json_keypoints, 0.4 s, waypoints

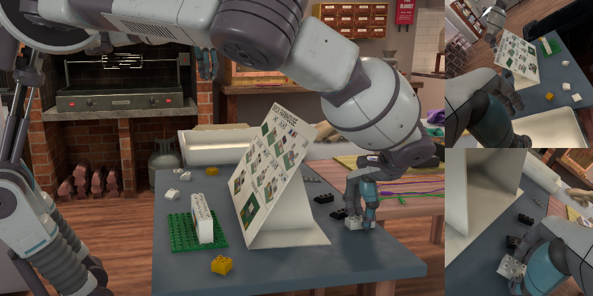R 674 -462 802, 0 0 -100, 25 97 0, 26, tips 22 36 152, 33 82 154, 9 81 154. L 581 297 1107, 0 0 -100, -1 100 0, 46, tips 21 -25 153, 33 -91 155, 9 -91 154. Base. Camera -4 -1130 1224, 40 88 -26, 91 -42 -2
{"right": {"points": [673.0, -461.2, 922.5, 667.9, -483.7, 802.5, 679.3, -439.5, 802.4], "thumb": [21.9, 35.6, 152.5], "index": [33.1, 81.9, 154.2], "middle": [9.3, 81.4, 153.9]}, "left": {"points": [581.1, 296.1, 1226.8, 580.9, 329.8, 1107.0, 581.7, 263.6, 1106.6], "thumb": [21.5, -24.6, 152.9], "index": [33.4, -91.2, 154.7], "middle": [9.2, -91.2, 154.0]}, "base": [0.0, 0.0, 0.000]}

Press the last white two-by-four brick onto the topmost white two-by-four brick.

{"right": {"points": [632.3, -484.2, 949.7, 629.8, -499.9, 829.7, 636.3, -469.6, 829.6], "thumb": [24.6, 60.2, 144.2], "index": [31.4, 67.9, 150.1], "middle": [8.5, 67.6, 148.7]}, "left": {"points": [581.2, 296.4, 1226.5, 581.0, 330.0, 1106.7, 581.7, 264.0, 1106.4], "thumb": [21.7, -24.7, 153.0], "middle": [9.3, -91.0, 154.0]}}
